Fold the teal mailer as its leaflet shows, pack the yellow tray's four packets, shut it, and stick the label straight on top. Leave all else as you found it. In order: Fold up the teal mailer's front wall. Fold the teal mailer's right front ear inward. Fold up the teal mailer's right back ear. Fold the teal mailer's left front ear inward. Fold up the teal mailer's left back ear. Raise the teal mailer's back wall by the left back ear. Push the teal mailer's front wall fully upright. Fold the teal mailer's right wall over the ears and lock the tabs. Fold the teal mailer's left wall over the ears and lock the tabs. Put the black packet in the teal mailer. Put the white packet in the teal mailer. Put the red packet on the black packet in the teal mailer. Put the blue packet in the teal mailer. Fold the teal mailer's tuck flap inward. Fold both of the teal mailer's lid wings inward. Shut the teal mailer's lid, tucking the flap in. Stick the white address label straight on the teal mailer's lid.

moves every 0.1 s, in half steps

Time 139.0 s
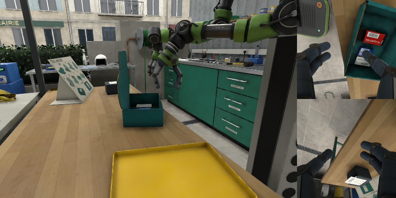C517 R507536518481598505441492420051t500466646i512534647m488533646e593477497 L519539435497600498402497480058t500538645i512463647m488463647e609478390

R449426440439552528500i500493500m500493500 L465462463495412511500t500488500i500512500m500512500
R451428444429542527500t500507498i500495499m500495499 L465460463499410506500t500499500i500501500m500501500
R456432448422532528500t500503500i500497500m500497500 L468458461504410502500t500496499i500504499m500504499
R459434448416524527500t500505499i500495499m500496499 L467458460509410499500t500497500i500504500m500504500
R460438450414518523500t500513497i500490498m500490498 L467456460517412496500t500496500m500505500
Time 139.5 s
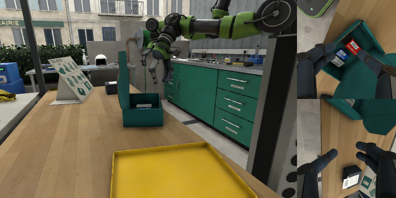C517 R495521505458581459429443459029t500478644i512524646m488524645e590476501 L511530427496600499438497421040t500529645i512472646m488472647e597476396

R457444449412512517500t500502500i500498500m500499500 L465458456523414491500t500496500i500504500m500505500
R454452447411508508500t500506499i500495499m500495500 L466458455531416488500t500498500i500502500m500502500
R448462443410506497500t500493502i500503501m500503501 L465460453540420487500t500493499i500505499m500505499
R446472440410506487500m500503501 L465460453547426487500t500499500i500501500m500501500
R448478439414510477500 L467458452554430487500t500496499i500504499m500505499
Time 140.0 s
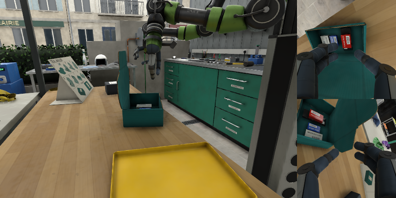C517 R486514494455548425427431499032t500475645i512524646m488524646e581473506 L504523420499597523485523404032t500525645i512475646m488476646e589475395

R448480436417514468500 L469458451559434486500t500502501i500500501m500499501
R451482437427522458500 L469458451563438486500
R452482438436530447500 L469460451569442487500t500502501
R454482437445536438500 L469462451573446486500m500499500
R456482440452536438500 L471462452576452484500
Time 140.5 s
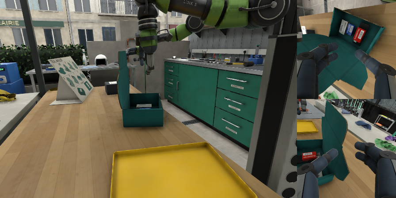C517 R475510481451524416414468541034t500474645i512524646m488525646e567466510 L497514411490577563528563427034t500526646i512475647m488475647e584473387

R470486457466526455500 L470462453578456482500
L469464456578460480500
L465472463578462472500
L461480471575464465500
L457490481570464457500
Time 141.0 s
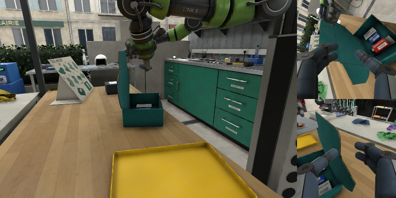C517 R472509477447522418415486551034t500474645i512524646m488525646e565465509 L489508404479538590556580480034t500526646i512475647m488475647e577470377

L456498489564462448500
L456502496555458442500
L458504500547454438500
L461504500538450435500
R504498499 L464502501532448434500
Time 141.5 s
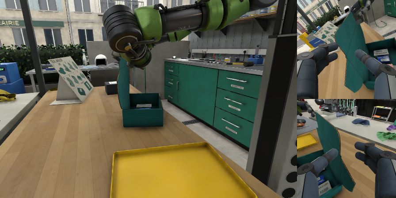C517 R471509477447522418415486551034t500474645i512524646m488525646e565465509 L479508404460517590583549527034t500526646i512475647m488475647e567465372

L464502501528448432500
L467502501528450435500
L477502502520464452500
L488502501
hold
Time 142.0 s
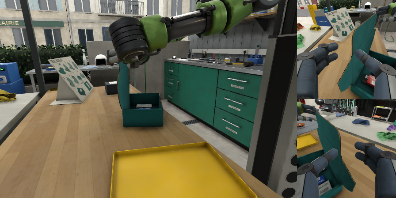C517 R472509477447522418415486551034t500474645i512524646m488525646e565465509 L473509403444522580583514554034t500526646i512475647m488475647e568465372

L500498500501498497500
hold
hold
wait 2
R503498486t500504500i500497500m500496500 L503498515t500496500i500505500m500505500
R502498472t500505500i500496500m500495500 L501500529t500495500i500506500m500506500
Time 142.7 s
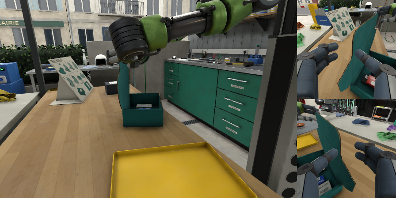C517 R472509477447522418415486551033t500475645i512524646m488524646e565465509 L473509404444522580583513554032t500525646i512476647m488476647e569466372

R503498459i500496500 L500500542t500495500i500506500m500506500
R502500454t500505500i500496500m500495500 L499498547t500495500i500506500m500506500
R502500454t500505500i500496500m500495500 L499498547t500495500i500506500m500506500
R502500457497500499500t500505500i500496500m500495500 L500500546t500495500i500506500m500506500
R503498469t500505500i500496500m500495500 L502500530t500495500i500506500m500506500
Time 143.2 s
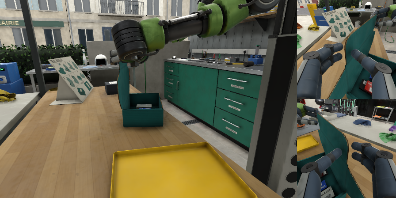C517 R471509468447522418415486551018t500483645i512518646m488517646e566466506 L472509413444522580583513554015t500517646i512485647m488485647e569467376

Rt500505500i500496500m500495500 L503500518t500495500i500506500m500506500
R503498493500500500500t500505500i500496500m500495500 Lt500495500i500506500m500506500
Rt500505500i500496500m500495500 Lt500495500i500506500m500506500
Rt500505500i500496500m500495500 Lt500495500i500506499m500506499
R503498501499500503500t500499500i500496500m500495500 L503498501499502503500t500496498i500505498m500504498
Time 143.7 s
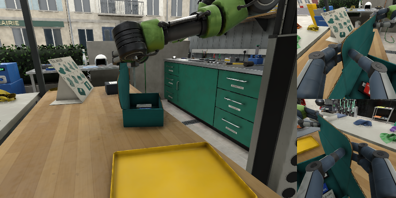C517 R471509466447522418415487551005t500489646i512512646m488510647e566466505 L472509415444522580583513554002t500511646i512492648m488492648e570467377

R507500500501498516500i500496500m500499500 L507500500499504516500t500488494i500510495m500510495
R511502502500494532500i500495500 L512502499497506531500t500481489i500516491m500515492
R516504501501492543500i500495500 L516504499496508544500t500480489i500517491m500516492
R517506500501492548500t500508497i500495498m500493498 L516504499497508548500
R519506499501492548500t500516493i500490495m500487495 L516506499498508550500i500518491
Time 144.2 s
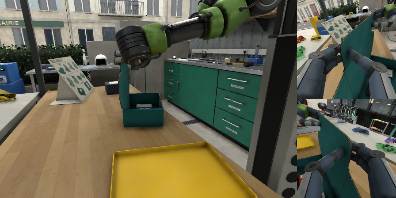C517 R473509466447511416418470548003t500488645i512509647m488508647e568467505 L474510415444512582581531550000t500509644i512492647m488494646e571467376

R517508500503492549500t500521489i500484491m500484492 L516508499495508549500
R516508501503492549500t500518491i500483491 L513508498495508549500
R514510503503492549500i500482491m500485493 L513510498494506551500
R513512501504492548500 L513512498494506551500
R513512501504492548500 L512514496493506549500t500482491i500520490m500513494
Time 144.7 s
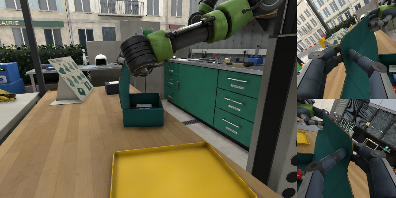C517 R476511466451494413430442543000t500492644i512509647m488505646e568467505 L477511415448495585568558545000t500509644i512491647m488495646e571468376

R511514502507492549500 L510516498490508548500
R511514502511492548500 L508516497486510546500
R508516502515490546500 L508516497483510546500
R508514502516490545500 L508516497482512544500
R507514503518488546500 L508516497480512545500
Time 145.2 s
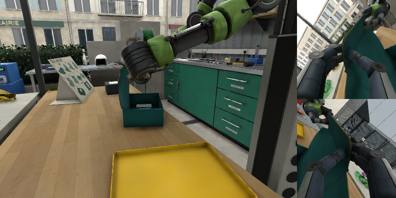C517 R478513466461486409451419534000t500492644i512508646m488506646e566466506 L479513415458486589547581535000t500509644i512493647m488495646e569467375

R507514503518488546500 L508516497479512544500
R506514501519490545500 L505516497479508544500
R506514501519494545500 L503516498478506545500
R506514501522496546500i500485493m500484492 L503516498478506545500
R506512501522496546500 L503514498476504543500
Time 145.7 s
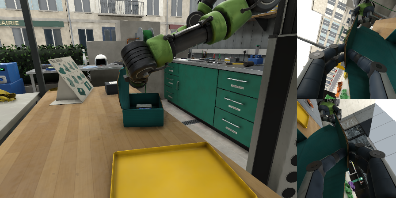C517 R479516466471487405479404520000t500492644i512507645m488506646e566466506 L480516415468487594520596520000t500509644i512494646m488495646e570467376

R503512501522496546500 L503514498476502543500
R503512501521498544500 L503514498475502544500
R501512502524500544500 L501514497474500543500
R500512500525504543500 L501514497474498543500
R500512500525506543500 L499514498472494541500
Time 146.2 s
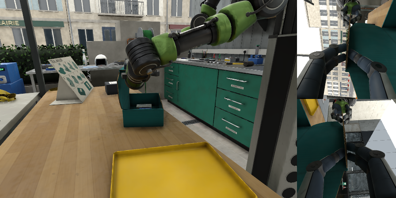C517 R479519466476494403510401503000t500491644i512506645m488505646e572469504 L480519415473495596490599503000t500509645i512494646m488495646e575470377

R500512500525506543500 L499512498474494543500
R498510501525508543500i500488494 L499512498474492543500
R498512501524510542500 L499512498474490543500
R497512499524512542500 L496512498474486543500t500481490i500516492
R497510499522514543500 L496512498474484543500
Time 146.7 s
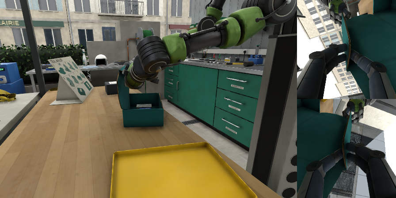C517 R479521466471503404539409485000t500491645i512506645m488505646e581473502 L480521415468503595462591484000t500509645i512494646m488495646e584473380

R497510499522514543500 L496512498475484542500
R497510499520514540500 L496512498477484540500
R498508501515512529500 L498508497483488529500
R498504501t500519490i500489496m500486493
hold
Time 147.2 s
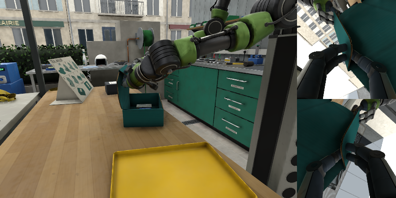C517 R478523466462507408558424470000t500490645i512506645m488504645e589476499 L479523415459508591443576468000t500510645i512494646m488496645e592476382

R499500503501502502500
Lt500480489i500515493m500511495
hold
R504498502497498495500t500512494i500493497m500491496 L502500496502500496500t500487494i500509496m500507497
R504494502490494482500t500502499i500499499m500498499 L505496497510504483500t500498499i500502499m500501499
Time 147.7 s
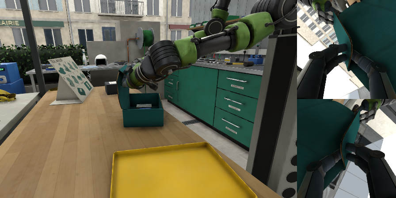C517 R478523466462507408558424470000t500490645i512506645m488505645e589476499 L479523415459508591443576468000t500510645i512494646m488495646e592476382

R504490502484490470500t500499500i500501500m500501500 L505492497517508471500t500501500i500499500m500499500
R506488501480488460500t500498500i500503500m500503500 L505490497521512461500t500503500i500498500m500498500
R506488501479488456500t500497500i500504500m500504500 L506488498524514457500t500503500i500497500m500497500
R506488501479488456500t500494499i500507500m500508500 L506488498524512457500t500506500i500494500m500493500
R507486503478488457500t500486500i500517501m500517501 L506486498525512458500t500514500i500484500m500484500
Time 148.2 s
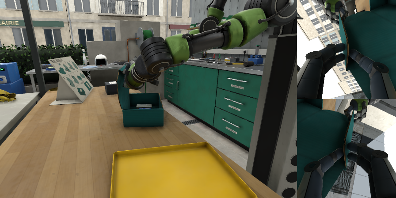C517 R479522466470503405538409485008t500485645i512511645m488510646e582473502 L480522415467504594462591483008t500514646i512488646m488490646e585474380

R507486503475490457500t500489500i500519501 L506486498525510458500t500512500i500482500m500483500
R507484503475492457500i500516501 L504484499528508459500i500484499m500489500
R504486502475494457500i500504501 L504486499528506459500i500490499
R504486509476494458500t500499500i500498500m500502500 L504486492528504459500i500496500
R503486525478498457500i500496500 L505484475525502458500i500504501
